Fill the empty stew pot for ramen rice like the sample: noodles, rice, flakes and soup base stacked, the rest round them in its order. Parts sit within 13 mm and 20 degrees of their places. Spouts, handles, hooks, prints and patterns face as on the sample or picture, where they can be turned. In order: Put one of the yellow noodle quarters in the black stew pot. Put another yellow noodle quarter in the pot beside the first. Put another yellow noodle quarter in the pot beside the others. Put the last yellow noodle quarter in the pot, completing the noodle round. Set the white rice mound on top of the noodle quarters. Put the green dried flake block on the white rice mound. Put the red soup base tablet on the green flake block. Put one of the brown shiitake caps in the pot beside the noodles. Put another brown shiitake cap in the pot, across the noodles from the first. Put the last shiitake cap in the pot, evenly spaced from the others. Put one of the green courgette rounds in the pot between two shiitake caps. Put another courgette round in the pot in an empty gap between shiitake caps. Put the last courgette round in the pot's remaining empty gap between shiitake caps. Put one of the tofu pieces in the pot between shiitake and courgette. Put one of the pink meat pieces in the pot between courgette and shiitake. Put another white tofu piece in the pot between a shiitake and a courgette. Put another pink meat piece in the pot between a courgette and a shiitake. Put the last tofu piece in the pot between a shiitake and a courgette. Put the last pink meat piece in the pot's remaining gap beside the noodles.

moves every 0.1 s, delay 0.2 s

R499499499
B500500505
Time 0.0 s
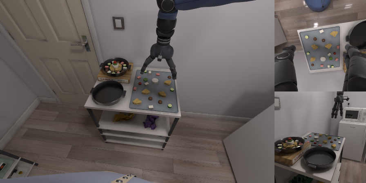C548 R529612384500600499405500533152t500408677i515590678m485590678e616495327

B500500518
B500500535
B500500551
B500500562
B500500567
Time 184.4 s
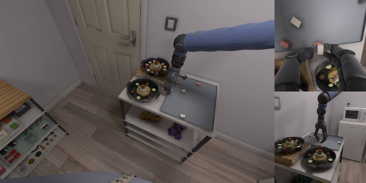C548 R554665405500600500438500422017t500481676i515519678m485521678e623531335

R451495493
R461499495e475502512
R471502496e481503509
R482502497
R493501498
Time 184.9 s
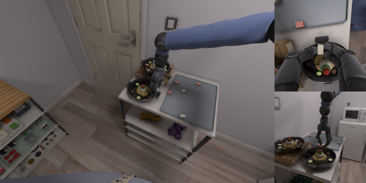C548 R532663402500600500438500422017t500481676i515519678m485521678e610532342

hold
hold
hold
R498510501499500497500
R497520502497500494500
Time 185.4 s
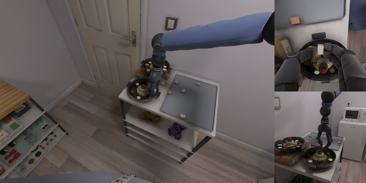C548 R530664402500600500438500422017t500481676i515519678m485521678e609532342

R497523501497500495500
R498518500499500497500
R500512499
R500508499
R499505500
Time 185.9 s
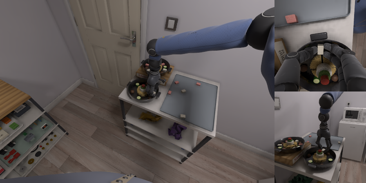C548 R530674402506600496438501422017t500481676i515519678m485521678e601538346

R498503500
hold
hold
hold
Rt500502499
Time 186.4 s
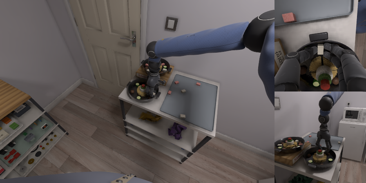C548 R530676402506600497438501422017t500481676i515519678m485521678e601540346

Rt500501500i500499500m500499500
Rt500499500i500501500m500501500
Rt500498500i500502500m500502500
Rt500497500i500503500m500503500
hold
Rt500498500m500501500
Rt500498500i500501500
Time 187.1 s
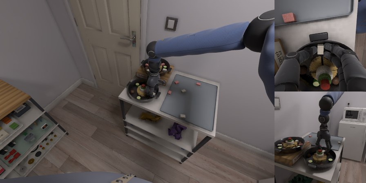C548 R530676402506600497438501422022t500478676i515522678m485523678e601540346

R499498499
R499492499i500501500
R500483499t500499500
R502473500
R506468501500499500500e506478495
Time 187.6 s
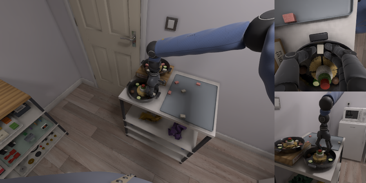C548 R530674402506600497438501422025t500476676i515523678m485523678e602537346

R523474503500495501500
R542485505500490503500
R553496507501485504500
R553503506502480504500
R545507505501478503500
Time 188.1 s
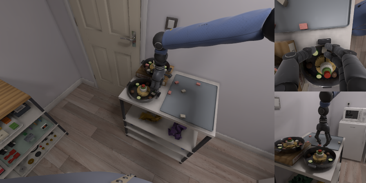C548 R543663404504600498446500416026t500475676i515524678m485523678e615529339

R536507505500479501500e517497490
R526507503500482500500e508497495
R518505502500487500500
R509503501500493500500
hold
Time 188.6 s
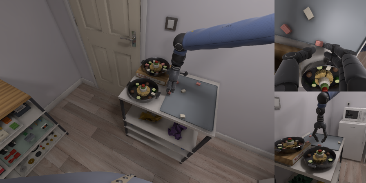C548 R563667407500600499479499402026t500475676i515524678m485523678e624527334

R499499499
hold
R499500499t500495500i500505500m500505500
R499508499t500493500i500507500m500507500
R499516499
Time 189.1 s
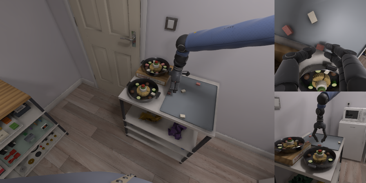C548 R565668407500600499483499401028t500474676i515524678m485524678e625527333

R499519499i500503500m500503500
R499516499501500499500
R498512499
R498508499
R499504499
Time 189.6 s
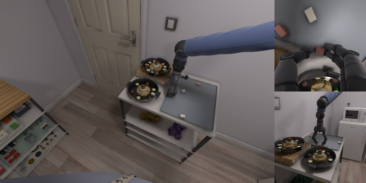C548 R565677407501600500483500401039t500468676i515530678m485530678e624533335

hold
hold
Rt500504500i500495500m500496500
Rt500505500m500495500
Ri500495500
Rt500504500i500495500m500495500
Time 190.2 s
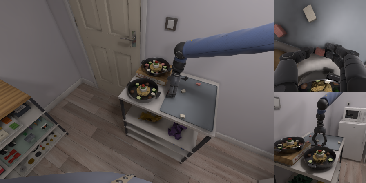C548 R565678407501600500483500401035t500470676i515528678m485528678e624534335

Rt500504500i500495500m500495500
Rt500504500i500495500m500495500
Rt500499500i500495500m500501500
Ri500495500
R499499500i500495500
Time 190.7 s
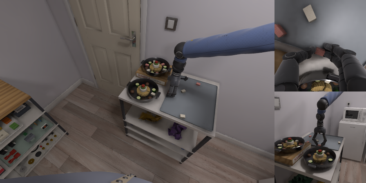C548 R565678407501600500483500401025t500475677i515520678m485524679e624534335

Ri500495500
Ri500495500
Ri500494500
Ri500494500
Ri500494500
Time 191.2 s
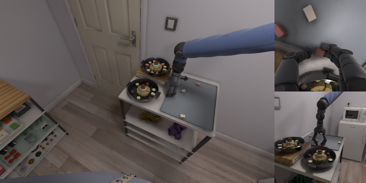C548 R565678407501600500483500401023t500473677i515513678m485525678e624534335

Rt500503499i500499499m500497499
Rt500503500i500498500m500496500
Rt500505500m500495500
Rt500501499i500498499m500498499
Rt500504498i500496498m500497498
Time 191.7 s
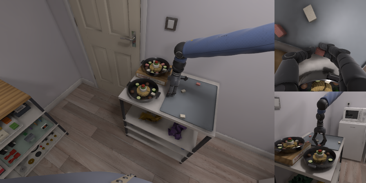C548 R565678407501600500483500401019t500474677i515508678m485524678e624534335

hold
R499499499t500504499i500497499m500495499
R502498497
R505498495
R509498493
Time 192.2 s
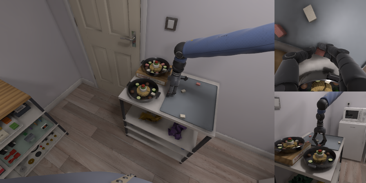C548 R565678407501600500483500401015t500476676i515504676m485524678e624534335

R511499492
R511499492
R509498493
R505498495
hold
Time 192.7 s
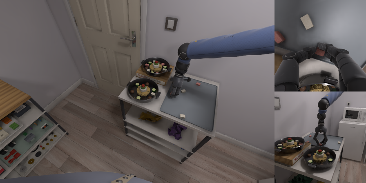C548 R570678403501600500483500401015t500476676i515503676m485524678e629533332

hold
hold
Rt500502500m500497499
Rt500501500m500499500
Rt500498500i500502500m500502500
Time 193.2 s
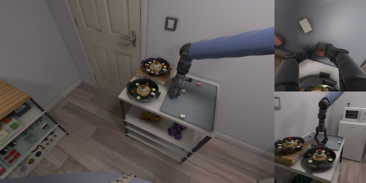C548 R571678402501600500483500401015t500476676i515503676m485524678e630533331

Rt500497500i500503500m500503500
Rt500496500i500505500m500504500
Rt500492500i500513501m500507500
Rt500492500i500523501m500507500
Rt500496500i500522501m500503499
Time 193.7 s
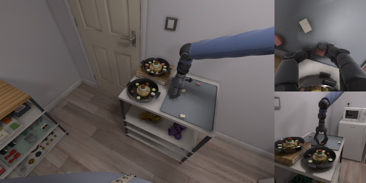C548 R571678402501600500483500401023t500472676i515507676m485528678e630533331

Rt500500501i500515501
Rt500501500m500499500
R499496500
R499492500e499496500
R499487499i500501500e499491499
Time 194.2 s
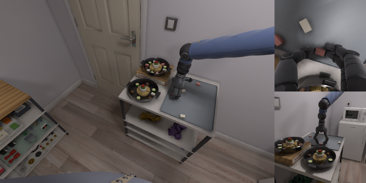C548 R571678402501600500483500401042t500467677i515530678m485532678e630533331

R498483499
R498485499500495500500
R498491500500486500500
R498496500500476500500
R496497500499466500500e494496503
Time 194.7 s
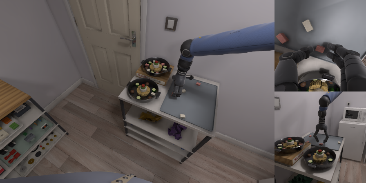C548 R571671403500600500488500401042t500467676i515531678m485532678e630527330

R495497500499459500500e497500502
R496497500500456500500e494497503
R497499500500456500500e497501502
R496499500500457499500e496502503
R497500500500462500500e499506502
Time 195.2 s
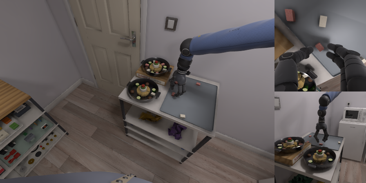C548 R570671403500600500554500416042t500467676i515531678m485532678e627524331

R497500500500470500500e502510501
R498501499500481500500
R499500499500492500500
R498499499500498500500
hold
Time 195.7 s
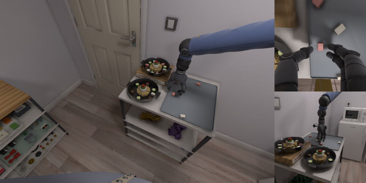C548 R569672403500600499589500455042t500467676i515531678m485532678e627526332

hold
R500504500t500505500i500495500m500495500
R500510499
R499512499t500501500i500500501m500499500
R499509499501499500500t500503499i500498499m500497499
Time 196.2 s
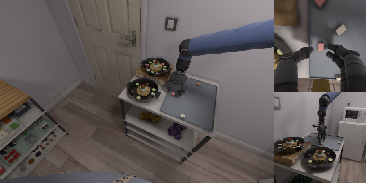C548 R569673403500600499590500456037t500469676i515529678m485529678e627528332

R499506499t500500501i500499500m500499500
R499505499t500503499i500497499m500497499
Rt500504499i500497499m500497499
Rt500501500i500500501m500500501
Rt500499501i500501501m500501501
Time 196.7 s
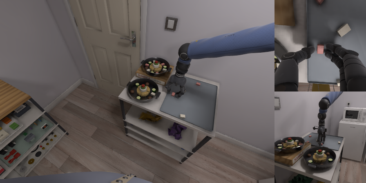C548 R569678403500600500590500457031t500472676i515526678m485526677e627531333

Rt500498501
Rt500503500i500496500m500496500
Rt500505500i500495500m500495500
Ri500495500m500495500
Rt500505500i500495500m500495500
Rt500505500i500495500m500495500
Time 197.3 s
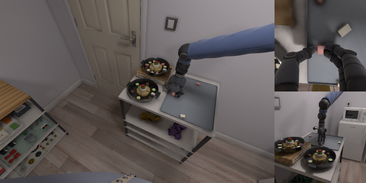C548 R569678403500600500590500457023t500477676i515522678m485522678e627531333

Rt500500501i500495500m500495500
Rt500502499i500498499m500498499
R499499499t500505497i500497498m500497498
R499498499
R499490500t500506498i500496499m500496499
R496482501500501499500
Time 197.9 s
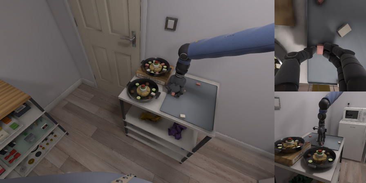C548 R569678403500600500590500457018t500479676i515520678m485519678e627531333

R486475505500505499500m500495499
R474472511500511500500
R460474519500517500500
R451480523499521500500
R446486526499524500500
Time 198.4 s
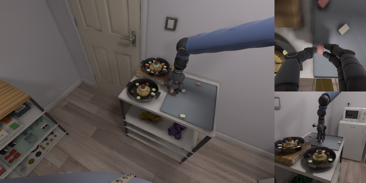C548 R562667407500600500585500447018t500479676i515520678m485519678e621526335

R447491526500525500500
R451496523501524500500
R458500519501523500500
R468503514501519500500
R478504509501514500500
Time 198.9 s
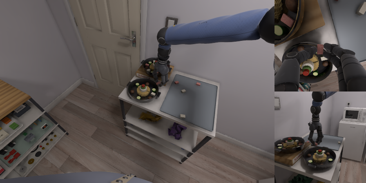C548 R536663419500600499554499416018t500479676i515520678m485519678e601534346

R489503505
R495500501501502500500
hold
hold
R500510500502500497500
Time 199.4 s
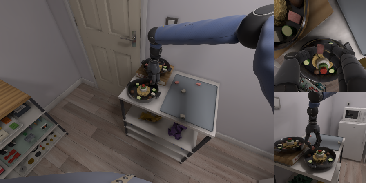C548 R529664423500600500539500408018t500479676i515520678m485519678e596537348

R500521500503500495500
R499523499503500496500
R500518499e492509503
R499513499501500499500e491507503
R497508498e492510503
